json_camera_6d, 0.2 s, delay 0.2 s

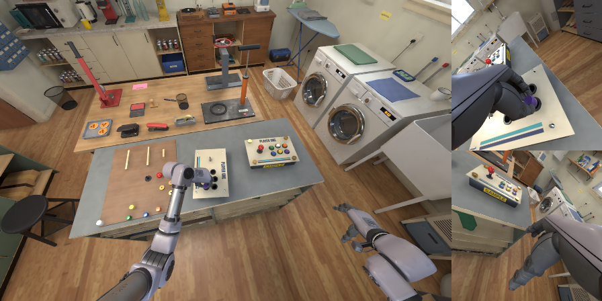R 459 290 600, 0 54 84, 20 -82 53, 96, tips 15 -12 123, 26 105 124, 5 106 125, -16 106 122, -40 102 103. L -107 182 787, 0 54 84, -98 18 -12, 16, tips 15 -31 124, 22 -63 125, 5 -61 125, -12 -43 56, -28 -40 51. Base. Head 11 57. Camera 855, 0 -54 -84
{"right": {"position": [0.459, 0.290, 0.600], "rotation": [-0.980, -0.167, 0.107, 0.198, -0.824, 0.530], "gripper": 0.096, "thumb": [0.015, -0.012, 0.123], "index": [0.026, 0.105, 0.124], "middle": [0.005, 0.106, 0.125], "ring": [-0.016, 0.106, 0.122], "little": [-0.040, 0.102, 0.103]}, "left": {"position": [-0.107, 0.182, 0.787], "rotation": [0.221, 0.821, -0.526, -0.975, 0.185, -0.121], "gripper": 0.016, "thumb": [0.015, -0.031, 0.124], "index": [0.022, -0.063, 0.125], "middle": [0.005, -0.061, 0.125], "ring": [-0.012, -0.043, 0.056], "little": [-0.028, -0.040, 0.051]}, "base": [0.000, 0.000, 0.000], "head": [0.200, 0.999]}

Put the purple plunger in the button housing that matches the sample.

{"right": {"position": [0.459, 0.290, 0.599], "rotation": [-0.980, -0.167, 0.107, 0.199, -0.824, 0.530], "gripper": 0.096, "thumb": [0.015, -0.012, 0.123], "index": [0.026, 0.105, 0.124], "middle": [0.005, 0.106, 0.125], "ring": [-0.016, 0.106, 0.122], "little": [-0.040, 0.102, 0.103]}, "left": {"position": [-0.106, 0.186, 0.794], "rotation": [0.221, 0.822, -0.526, -0.975, 0.185, -0.121], "gripper": 0.002, "thumb": [0.017, -0.048, 0.119], "index": [0.021, -0.052, 0.122], "middle": [0.005, -0.054, 0.122], "ring": [-0.012, -0.043, 0.056], "little": [-0.027, -0.039, 0.052]}, "base": [0.000, 0.000, 0.000], "head": [0.197, 1.000]}
